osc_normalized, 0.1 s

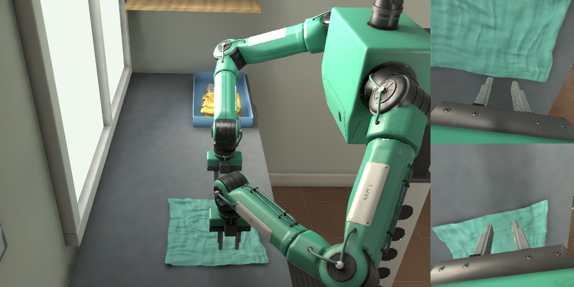R 446 -30 856, -1 1 -100, -100 1 1, 35. L 444 239 857, -2 -1 -100, -100 0 2, 35. Base. Camera 542 1113 1782, -5 -83 -55, -100 3 3

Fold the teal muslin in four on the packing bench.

[0.046, 0.002, 0.000, -0.008, -0.002, 0.000, 0.36, 0.044, -0.001, 0.001, 0.000, 0.000, 0.000, 0.36, 0.000, 0.000, 0.000]
